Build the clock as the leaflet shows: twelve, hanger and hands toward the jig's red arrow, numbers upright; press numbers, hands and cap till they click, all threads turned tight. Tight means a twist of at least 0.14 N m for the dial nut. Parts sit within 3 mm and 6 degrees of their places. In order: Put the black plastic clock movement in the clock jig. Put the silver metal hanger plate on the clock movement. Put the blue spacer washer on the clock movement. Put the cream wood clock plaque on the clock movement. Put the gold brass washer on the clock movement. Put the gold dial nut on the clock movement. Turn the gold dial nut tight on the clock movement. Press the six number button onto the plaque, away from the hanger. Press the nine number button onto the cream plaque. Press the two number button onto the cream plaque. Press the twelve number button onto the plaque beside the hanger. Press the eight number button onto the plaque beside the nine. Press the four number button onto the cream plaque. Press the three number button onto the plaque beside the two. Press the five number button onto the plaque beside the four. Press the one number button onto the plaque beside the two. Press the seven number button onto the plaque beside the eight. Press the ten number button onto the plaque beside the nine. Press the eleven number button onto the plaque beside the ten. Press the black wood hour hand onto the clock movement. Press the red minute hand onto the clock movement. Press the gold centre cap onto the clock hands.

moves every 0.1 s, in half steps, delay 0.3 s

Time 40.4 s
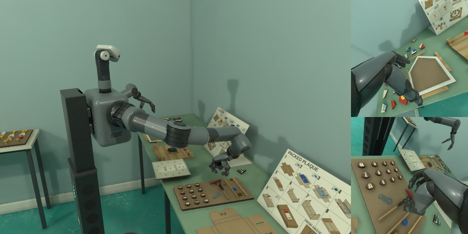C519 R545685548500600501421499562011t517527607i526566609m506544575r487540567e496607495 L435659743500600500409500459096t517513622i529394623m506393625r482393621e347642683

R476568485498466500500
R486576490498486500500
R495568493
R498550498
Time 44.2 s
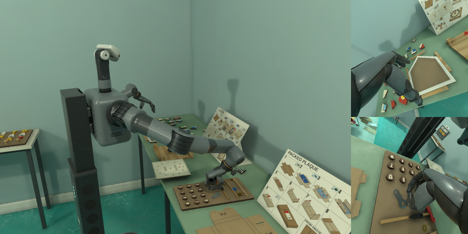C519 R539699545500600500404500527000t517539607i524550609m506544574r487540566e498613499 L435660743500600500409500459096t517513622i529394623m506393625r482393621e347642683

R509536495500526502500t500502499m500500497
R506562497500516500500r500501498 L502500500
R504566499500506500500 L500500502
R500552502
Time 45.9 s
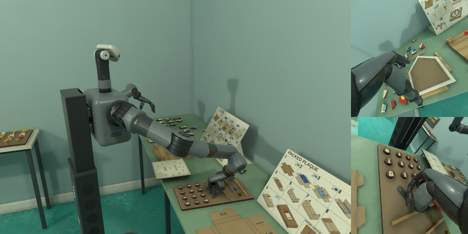C519 R541710544500600500411500546000t517539607i524550609m506544569r487541562e497619501 L435660743500600500409500459096t517513622i529394623m506393625r482393621e347642683

R500500500500500500500t501503499i500497498
Rm500500498r500500498
R502500500m500500497
Rr500501497
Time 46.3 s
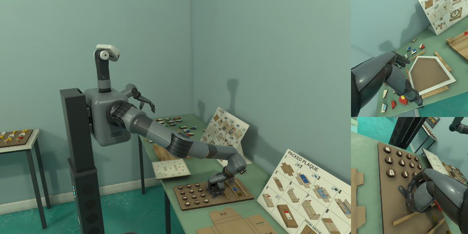C519 R541710544500600500411500546000t517539607i524550608m506544569r487541562e497620501 L435660743500600500409500459096t517513622i529394623m506393625r482393621e347642683

Rm500501498
hold
hold
Rt500497501i500504500m500499502r500499502
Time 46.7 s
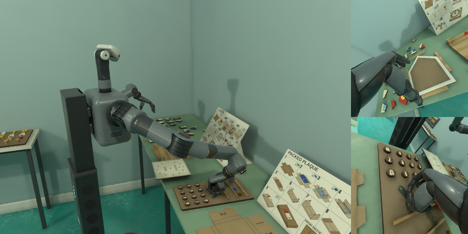C519 R541710544500600500411500546000t517539607i524550608m506544566r487542558e497620501 L435660743500600500409500459096t517513622i529394623m506393625r482393621e347642683

Rt500489501i501513501m500500506r500499505
Rt501486500i502518501m500500506r500499505
Rt500486500m500500506r500500506
Rt500491501m500499504r500499504
Rt499496501r500499503
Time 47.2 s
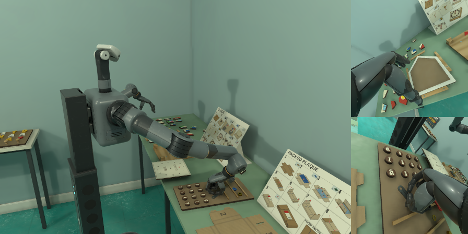C519 R541710544500600500411500546005t517531607i525561609m506544571r487541562e497620501 L435660743500600500409500459096t517513622i529394623m506393625r482393621e347642683

Rt500499500
hold
R500500500
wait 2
R500498500
R500494500
R500488500
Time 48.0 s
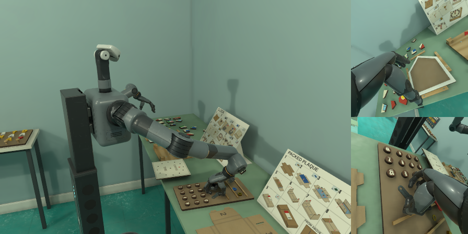C519 R541710544500600500411500546016t517523607i526569609m506543574r487540567e497620501 L435660743500600500409500459096t517513622i529394623m506393625r482393621e347642683

R500478500
R500468500
R500460500
R495464507500504500500
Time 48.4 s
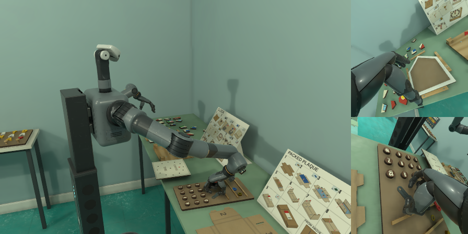C519 R541708544500600500411500546016t517523607i526569609m506543574r487540567e497618500 L435660743500600500409500459096t517513622i529394623m506393625r482393621e347642683

R481480523500520500500
R468498543500538500500
R454504561502554500500
R445506570502564500500e477474465
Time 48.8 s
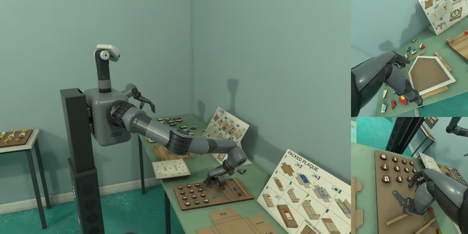C519 R539701547500600500414500551016t517523607i526569609m506543574r487540567e495614496 L435660743500600500409500459096t517513622i529394623m506393625r482393621e347642683

R440506575502568500500
R443506572502568500500
R454506559502568500500
R467506541502566498500
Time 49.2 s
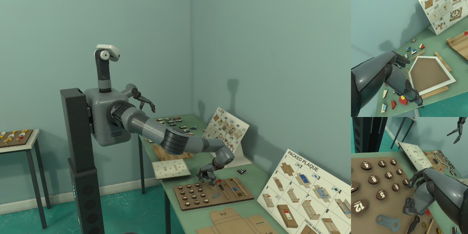C519 R528702561500600499445501584016t517523607i526569609m506543574r487540567e491610489 L435659743500600500409500459096t517513622i529394623m506393625r482393621e347641683

R484504518504564497500
R498500500504562499500
R504500487504558499500
R508500483504558499500e459516467 Le498500500
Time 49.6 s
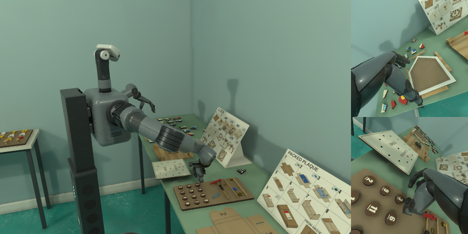C519 R521703570501600499492501600016t517523607i526569609m506543574r487540567e487604485 L435660743500600500409500459096t517513622i529394623m506393625r482393621e347641683

R513500478502560500500e449542465
R520502469502564500500e438556464
R525502464502568498500
R527502460500570498500
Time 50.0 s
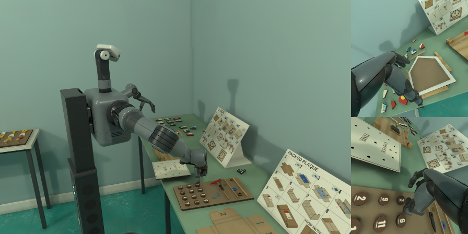C519 R523703567499600500536501593016t517523607i526569609m506543574r487540567e479607478 L435660743500600500409500459096t517513622i529394623m506393625r482393621e346641683

R529500460500570498500
R529500460500568498500
R527502460498568498500
R525502460498570498500
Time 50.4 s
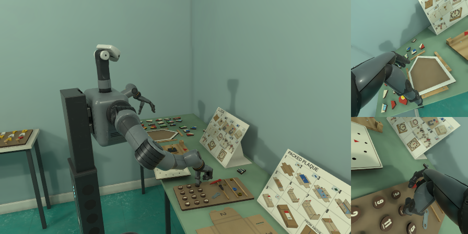C519 R528703559499600501577500564016t517523607i526569609m506543574r487540567e465620473 L435660743500600500409500459096t517513622i529394623m506393625r482393621e346641683

R525502460498570498500e472560518
R525502460498570498500e483554525
R527502462500570498500e490554530
R525502462500568500500
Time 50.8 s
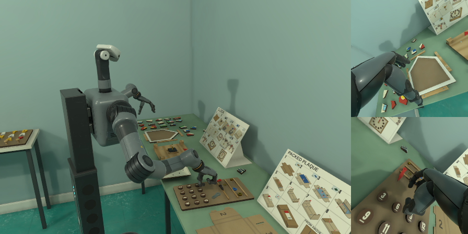C519 R533703551500600501598500518016t517523607i526569609m506543574r487540567e457633475 L435660743500600500409500459096t517513622i529394623m506393625r482393621e346641683

R520502469498562500500
R513502478498554500500
R510510484498536500500
R508522487
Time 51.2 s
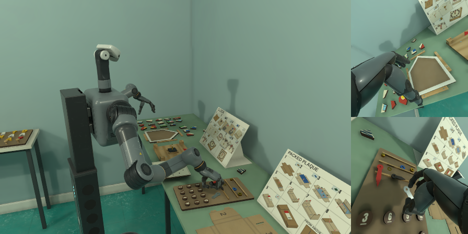C519 R539703544500600501595500469016t517523607i526569609m506543574r487540567e456644482 L435660743500600500409500459096t517513622i529394623m506393625r482393621e346641683

R507522489498504500500
hold
hold
hold
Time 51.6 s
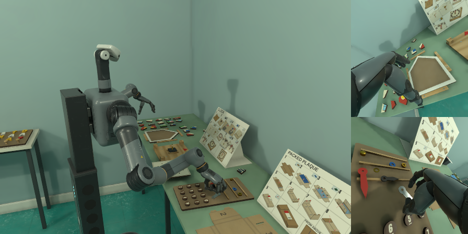C519 R540707541500600500589500454016t517523607i526569609m506543574r487540567e456648486 L435660743500600500409500459096t517513622i529394623m506393625r482393621e346641683

R500502500500514500500
R500506500500530500500
R502508500500536500500e511526533
R502508500500534500500e512522531
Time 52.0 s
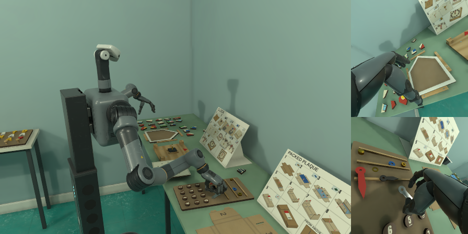C519 R541707541500600500587500450016t517523607i526569609m506543574r487540567e456649487 L435660743500600500409500459096t517513622i529394623m506393625r482393621e346641683

R502510500500530500500e510520529
R502514498500524500500
R500516500
R500516500
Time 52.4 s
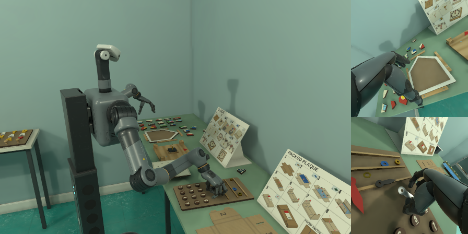C519 R541709541500600500572500430016t517523607i526569609m506543574r487540567e458655494 L435660743500600500409500459096t517513622i529394623m506393625r482393621e346641683

R500510498
Ri500501500
hold
hold
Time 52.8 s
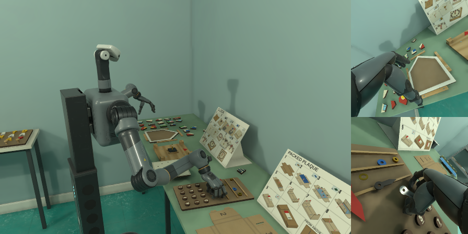C519 R541711541501600500568500427016t517523607i526568609m506543574r487540567e459656496 L435660743500600500409500459096t517513622i529394623m506393625r482393621e346641683

Rt500504501i500496501
hold
Ri500495500
Rt500503500i500495500
Ri500495500
Rt500503500i500495500
Rt500503500i500495500
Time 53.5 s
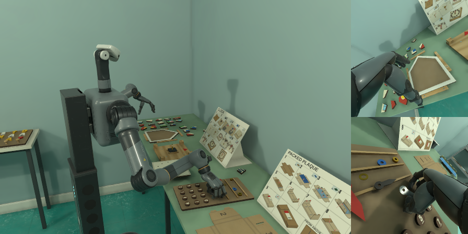C519 R541711541501600500568500427011t517526607i526564609m506543574r487540567e459656496 L435660743500600500409500459096t517513622i529394623m506393625r482393621e346641683

R500504500t500503500i500495500
Rt500503500i500495500
Rt500501500i500499499
Rt501502499i500497498m500500497r500500497
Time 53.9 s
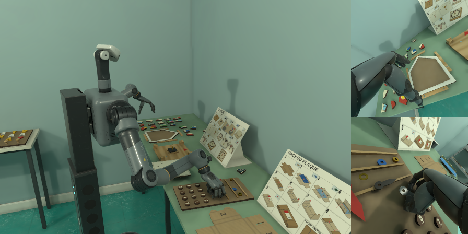C519 R541711541501600500568500427005t517529607i525558609m506543574r487540567e459656496 L435660743500600500409500459096t517513622i529394623m506393625r482393621e346641683

hold
Rt501504499i500495498m500500497r500500497
Rm500500497r500500497
hold
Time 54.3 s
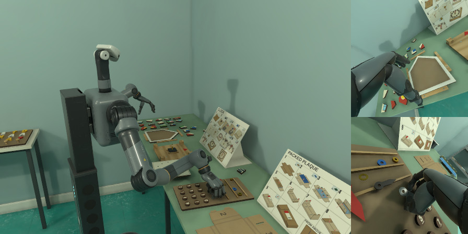C519 R541711541501600500568500427004t517530607i525558609m506543573r487540565e459656496 L435660743500600500409500459096t517513622i529394623m506393625r482393621e346641683

Rm500500497r500500497
hold
Rm500500497r500501497
hold
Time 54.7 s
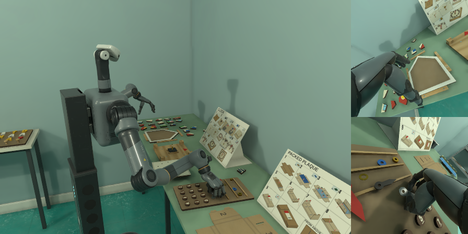C519 R541711541501600500568500427004t517530607i525558609m506544569r487540561e459656496 L435660743500600500409500459096t517513622i529394623m506393625r482393621e346641683

hold
Rm500501498r500501499
hold
R500502500
R500498500
R500486500
R500472498
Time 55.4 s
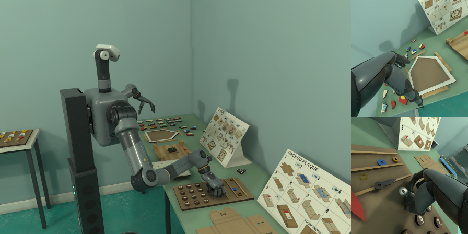C519 R541711541501600500568500427005t517530607i525558609m506544565r487542558e459656496 L435660743500600500409500459096t517513622i529394623m506393625r482393621e346641683

R498448500
R497422505
R491416521500492500500e517486494
R481434549500474500500
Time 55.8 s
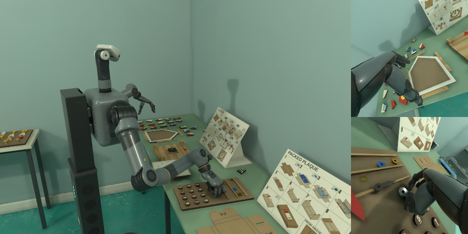C519 R541707541500600500568500427005t517529608i525558609m506545565r487542558e459655495 L435660743500600500409500459096t517513622i529394623m506393625r482393621e346641683

R471460579498454500500
R462484602498442502500
R455496615500436502500e521494505
R452500620500434500500e525494509
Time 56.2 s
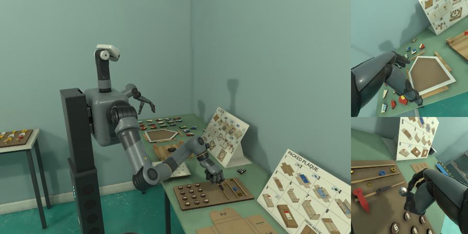C519 R538691548501600500577500437005t517529608i525557609m506545565r487542558e462653494 L435660743500600500409500459096t517513622i529394623m506393625r482393621e346641683

R452502620500434500500e527498517
R454502619502432502500e530500524
R454500619502432502500e532502530
R452500620502434500500e535502537
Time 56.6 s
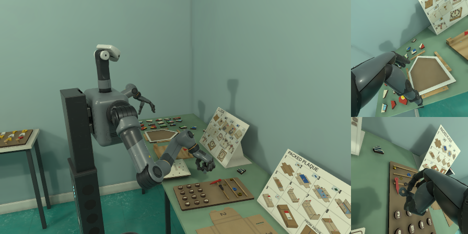C519 R528690573501600499598499479005t517529608i525557609m506545565r487542558e467652497 L435660743500600500409500459096t517513622i529394623m506393625r482393621e346641683

R452502622502432500500
R454502621500432502500
R454500619500434502500
R452500622502434502500
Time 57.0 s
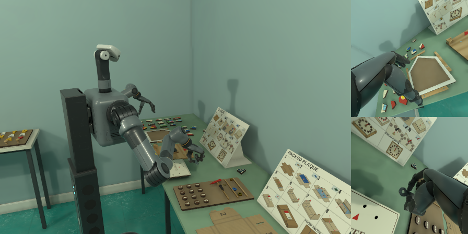C519 R518690599501600499596499529005t517529608i525557609m506545565r487542558e475653505 L435660743500600500409500459096t517513622i529394623m506393625r482393621e346641683

R452500622502432502500e544490571
R454500619502432502500e547482578
R454500621502434502500
R454498621502434502500
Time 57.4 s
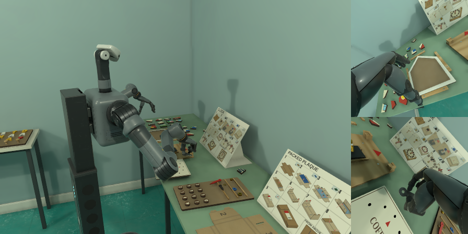C519 R508691625500600499569501572005t517529608i525557609m506545565r487542558e484652520 L435660743500600500409500459096t517513622i529394623m506393625r482393621e346641683

R454498619502434502500
R454498617502436502500
R460500603502444500500
R470506577502456500500
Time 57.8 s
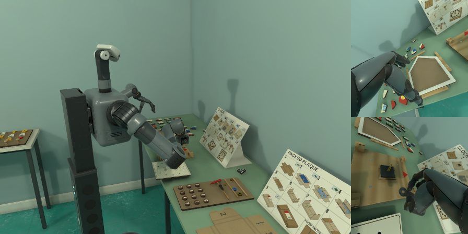C519 R498690651500600499526501597005t517529608i525557609m506545565r487542558e493647540 L435660743500600500409500459096t517513622i529394623m506393625r482393621e346641683

R482514547502472502500
R493522521
R499522506
R500512502
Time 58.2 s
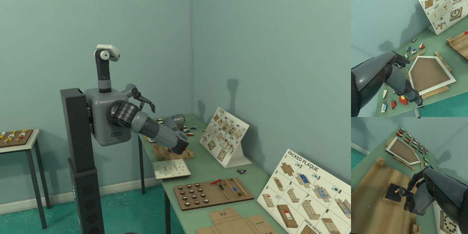C519 R490692670501600499488501599005t517529608i525557609m506545565r487542558e495641558 L435660743500600500409500459096t517513622i529394623m506393625r482393621e346641683

hold
hold
hold
R500502500
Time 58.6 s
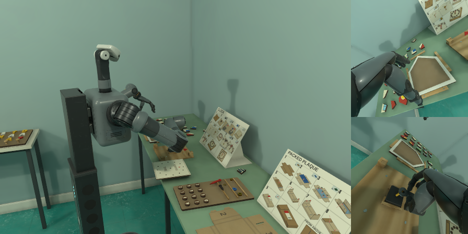C519 R490695672500600500486500599005t517529608i525557609m506545565r487542558e493642559 L435660743500600500409500459096t517513622i529394623m506393625r482393621e346641683

R500506500500498500500
R500510502
R501510504
R501510504
